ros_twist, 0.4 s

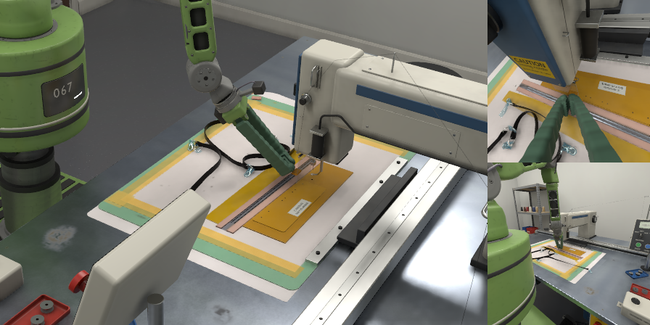R 691 220 850, 51 37 -78, 47 -88 -11, 0. Camera 1454 -1282 1898, -43 73 -53, 85 52 4

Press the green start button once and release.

twist: {linear: {x: -0.097, y: -0.119, z: 0.070}, angular: {x: -0.09, y: 0.23, z: -0.10}}
gripper: {position: 0.000}
